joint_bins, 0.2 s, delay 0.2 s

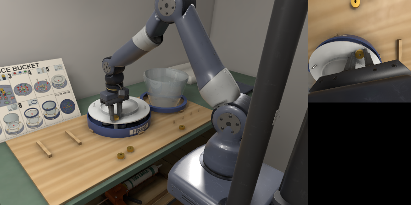R joints -12 43 84 0 53 -167, 526 95 98, -1 -1 -100, 2 100 -1, 25. Torso joints 549. Base. Camera -206 607 583, 64 -64 -42, -69 -72 4

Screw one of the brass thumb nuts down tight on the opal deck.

129 128 128 129 129 207 0 128 128 128 128
